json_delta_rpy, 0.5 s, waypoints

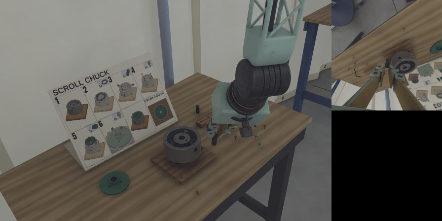R 347 -487 1012, -22 -53 -82, 79 -59 18, 14. Camera 922 -4 1597, -52 -65 -56, -75 66 -8

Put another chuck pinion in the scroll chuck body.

{"arm": {"position": {"x": -20.5, "y": -52.0, "z": 40.5}, "rotation": {"roll": 16.8, "pitch": -22.7, "yaw": -12.6}, "grip": 0.05}}
